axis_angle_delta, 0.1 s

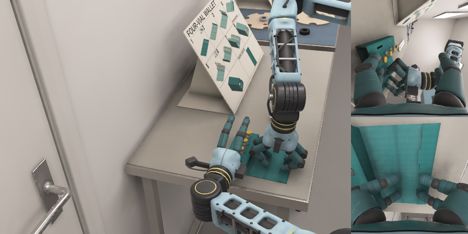R 355 -91 -3, 8 -2 -100, -95 30 -8, 31, tips 19 -24 109, 19 23 107, -19 23 107, -19 -24 109. L 455 -67 96, -30 -95 -8, -4 -7 100, 112, tips 19 66 131, 19 -66 131, -19 -66 131, -19 66 131. Base. Camera 470 761 765, 13 -81 -57, -99 -10 -8

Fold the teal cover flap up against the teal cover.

right position: -0.3 0.0 0.5; rotation: 0.20 0.98 0.00 1.5; gripper: 3.2; thumb: 0.0 0.0 0.0; index: 0.0 0.0 0.2; middle: 0.0 -0.1 0.0; ring: 0.0 0.0 0.0
left position: 0.0 0.0 -1.1; rotation: 0.79 0.59 0.16 1.1; thumb: 0.0 0.0 0.0; index: 0.0 -2.4 -1.5; middle: 0.0 -2.5 -1.6; ring: 0.0 0.0 0.0
base: 0.0 0.0 0.0
